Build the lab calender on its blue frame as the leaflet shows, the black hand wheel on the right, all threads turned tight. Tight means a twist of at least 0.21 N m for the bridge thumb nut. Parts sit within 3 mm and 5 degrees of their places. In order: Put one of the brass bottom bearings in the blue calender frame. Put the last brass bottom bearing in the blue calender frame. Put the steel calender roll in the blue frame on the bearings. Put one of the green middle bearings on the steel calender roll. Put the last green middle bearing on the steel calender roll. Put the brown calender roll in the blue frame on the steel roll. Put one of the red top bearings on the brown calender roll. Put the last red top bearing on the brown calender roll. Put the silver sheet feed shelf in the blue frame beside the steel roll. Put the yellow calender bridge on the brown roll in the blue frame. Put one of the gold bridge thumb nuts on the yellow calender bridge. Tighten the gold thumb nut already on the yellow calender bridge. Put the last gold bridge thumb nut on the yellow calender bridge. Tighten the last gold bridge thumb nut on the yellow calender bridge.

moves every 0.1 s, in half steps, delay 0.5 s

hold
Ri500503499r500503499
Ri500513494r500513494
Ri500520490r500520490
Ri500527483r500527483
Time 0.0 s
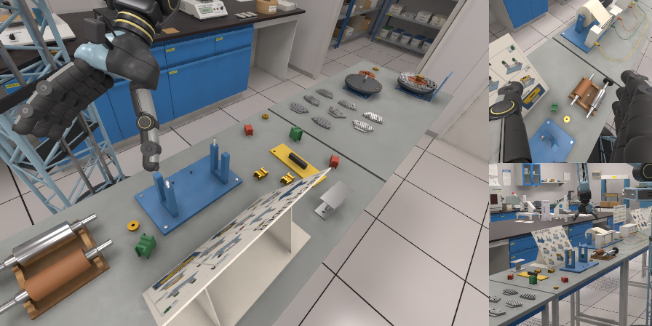C546 R451566326476566429403486520152t500408676i530590678m500590678r470590678e480412414

Ri500521485r500521485
Ri500514489r500514489
Ri500507494r500507494
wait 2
R505506505500510494500t500504500m500497500
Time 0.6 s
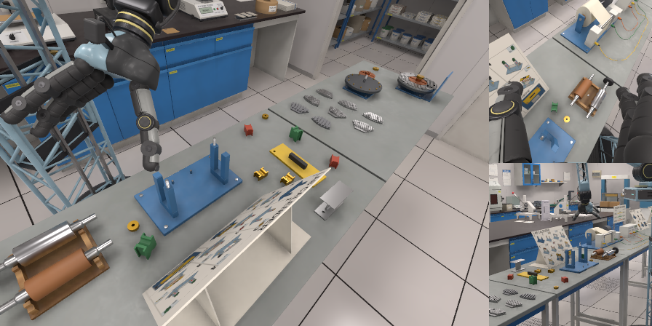C546 R451566326476566429403486520152t500407676i530614665m500590678r470614665e480412414

R515514511500526485500t500507500m500493500
R522522515502540477500t500510500m500490500
R526528520503552470500t500510499m500490499
R526530522501560465500t500509499m500490499
R525534525500570461500t500508500m500490500
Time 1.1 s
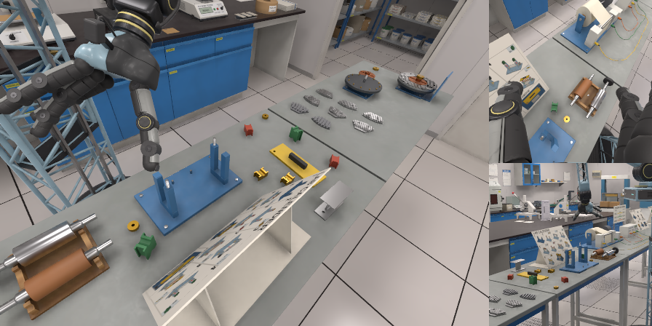C546 R451566326476566429403486520152t500408676i530624657m500590678r470624657e480412414

R524536529499576457500t500507500m500490500
R523540533500580452500t500506500m500489500
R527542539500580451500t500507500m500489500
R531540541497580449500t500507500m500489500
R540540541497580447500t500508499m500489500
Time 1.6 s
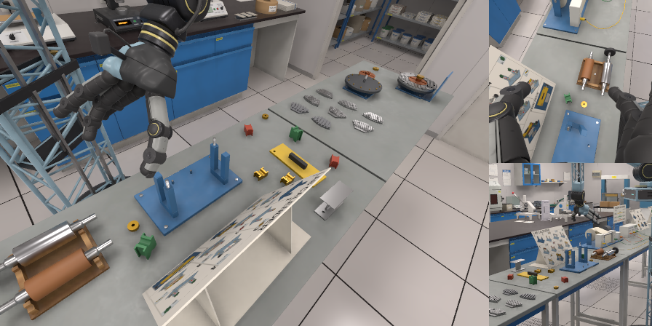C546 R457573331465573442419509558129t500422676i530624657m500574678r470624657e480412409

R548538541497580447500t500508499m500489500
R556536541499580447500t500509500m500488500
R566532539499578447500t500509500m500488500
R574528537499578447500t500510500m500488500
R579522535501578446500t500510500m500489500
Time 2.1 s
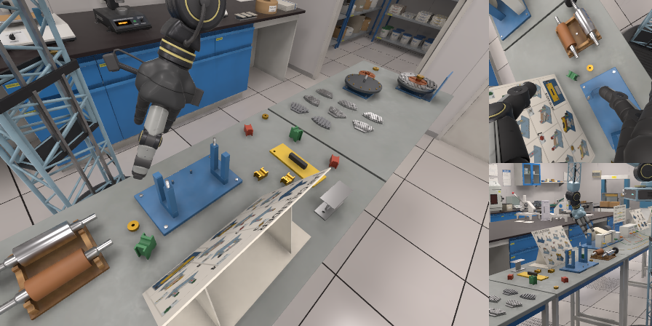C546 R464584341467587465486533593103t500431676i530624657m500558678r470624657e477412397

R583516532502578446500t500509500m500495500
R585512525504580445500t500510500m500495500
R586508521504580445500t500510500
R587502519507580447500t500511500
R586498515507578449500t500503500
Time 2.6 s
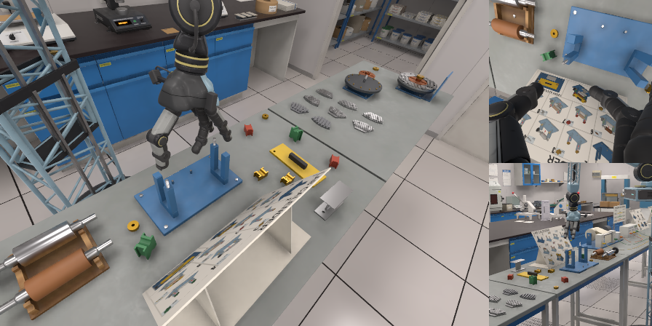C546 R481592351490597478563524574073t500444676i530624657m500540678r470624657e478414396

R585496509509578448500t500505499i500498502m500489498r500498502
R582496506511580448500t500501500i500501500m500499500r500501500
R577494503512580449500t500504500
R573494502514580449500t500505500m500505501
R566496501514580451500t500501500m500499500
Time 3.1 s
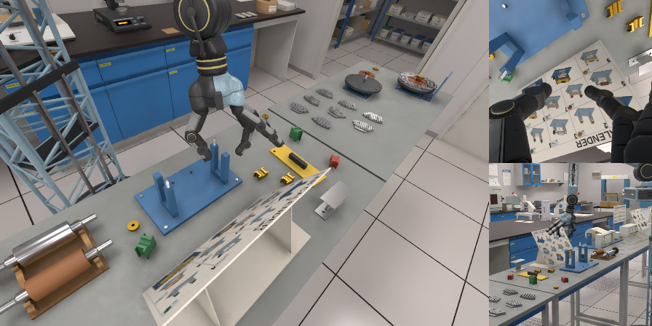C546 R504595357520595477598483512053t500458676i530624657m500534678r470624657e479416396

R562498499515582453500t500508498i500498502m500486496r500498502
R555502498515582455500t500502500i500501499m500501500r500501499
R550506502515582455500
R545512505516582457500
R542518510516584459500
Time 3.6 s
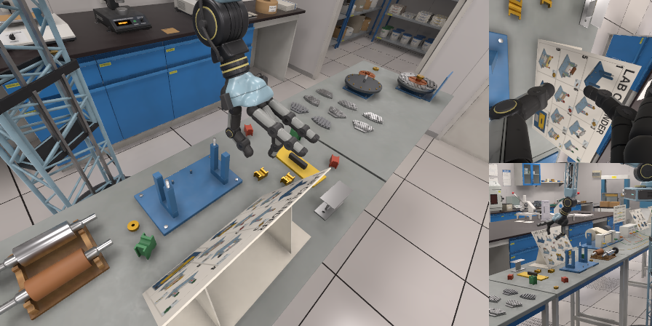C546 R525593358539585464565447446047t500462676i530624658m500533678r470624658e482420395

R539524515517584461500e523548502
R537528522517584463500
R533534524518586464500
R535538530517586469500
R539542538517586471500
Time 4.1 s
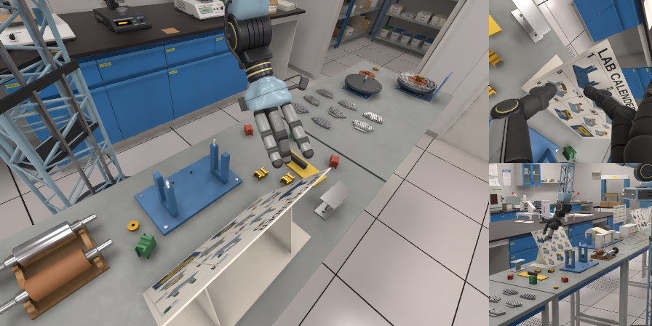C546 R538595357536576446488446417045t500464676i530623658m500533678r470623658e486428395

R541542545516588473500
R541542547516590475500
R544542549515590478500
R541540547513590480500
R537538548512588482500
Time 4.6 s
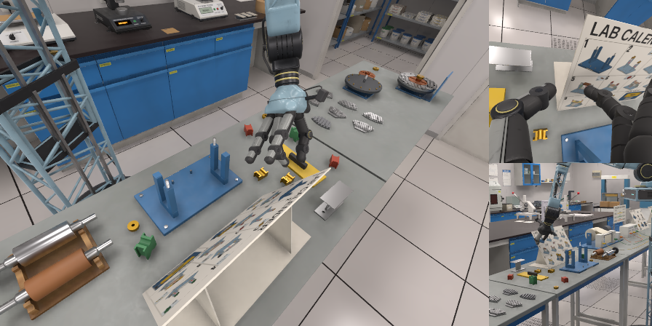C546 R547603364514576437419472449046t500464676i530623658m500533678r470623658e492442395

R529534548512584484500
R520532544511574487500
R510528539510558491500
R504522532509542494500
R502514522505524497500
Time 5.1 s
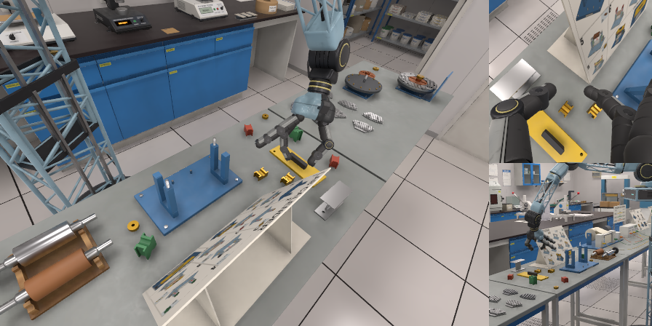C546 R556614376482584449403494524046t500464676i530623658m500533678r470623658e498463393

R499508513504512499500
hold
hold
hold
R499504498
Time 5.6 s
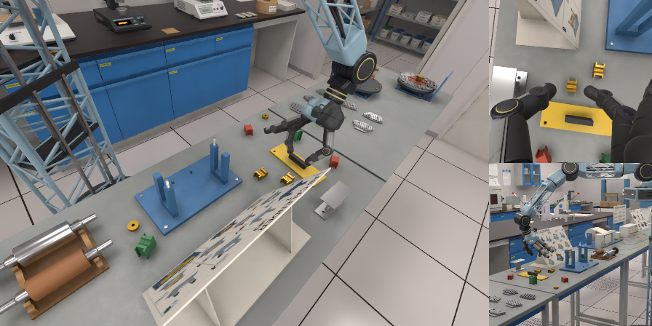C546 R560621387467589470430497571046t500464676i530623658m500533678r470623658e499480392

R500516500e500516500
R500534500e502530501
R498548501e501546502
R500552500e500552500
R500550500e500550500
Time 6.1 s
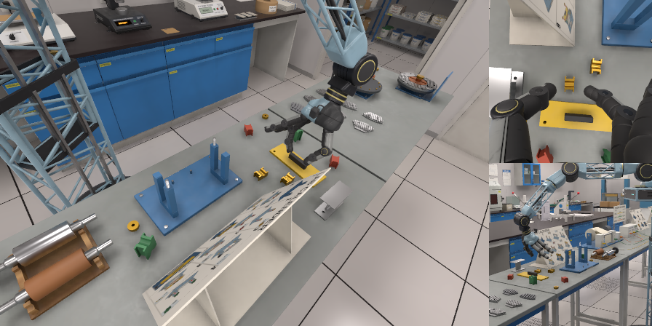C546 R560622388466590472432496573046t500464676i530623658m500533678r470623658e499482391

R499542498e500542500
R498528501e499528496
Re499510496
R500500500e498500499
hold
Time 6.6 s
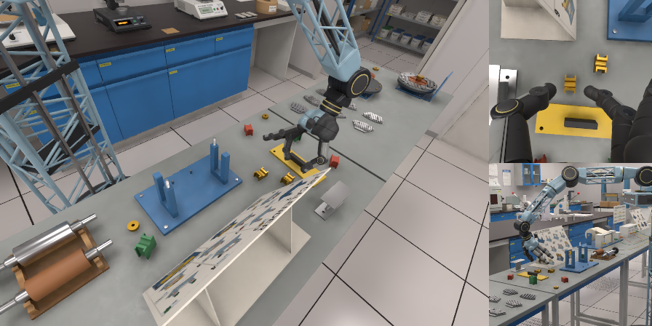C546 R560632388466590472431496573046t500464676i530623658m500533678r470623658e499491392

Re500502500
hold
R500504500499498502500
R501510504493492506500
R504516507490488509500t500503500m500497500
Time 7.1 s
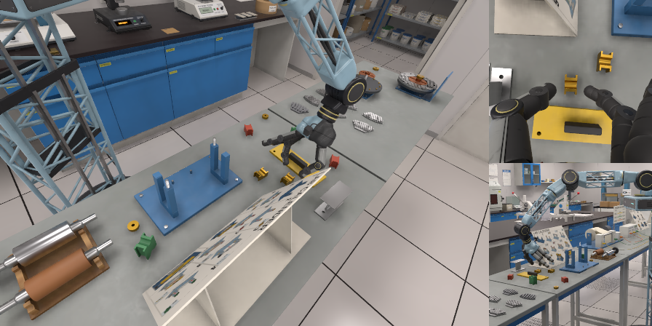C546 R560637388466590472431496573046t500464676i530623658m500533678r470623658e499497391

R502524508488488509500t500502500i500501499r500501499
R501530504490490509500t500509498i500499501m500485496r500499501
R501536502493494506500t500502500i500502498m500499500r500502498
R501536502t500505499i500501499m500494499r500501499
R500532500498498501500t500498501i500502498m500506502r500502498
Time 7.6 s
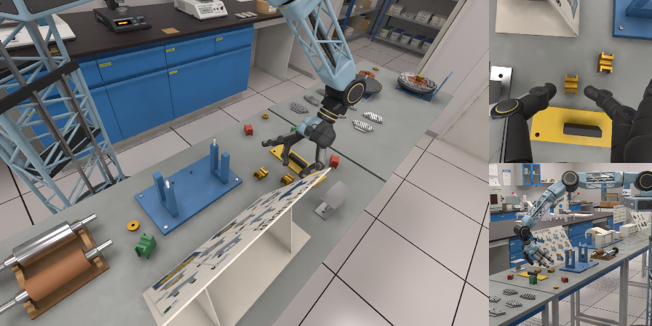C546 R560638389464588469429496570046t500464676i530623658m500533678r470623658e499499393

R500522500t500501501m500500501
R500516500t500504501m500497501
Rt500508500m500491500
R500504500t500510500m500496500
Rt500503499i500502498m500494498r500502498
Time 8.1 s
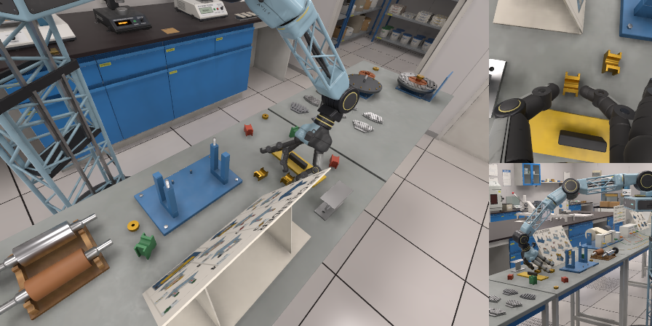C546 R560646389462584462425496567032t500470675i530622659m500525677r470622659e500511401

Rt500510496i500499501m500481492r500499501
Rt500518491i500496504m500467484r500496504
Rt500521490i500493506m500465482r500493506
Rt500524490i500492506m500464482r500492506
R498492501t500521492i500492506m500467485r500492506
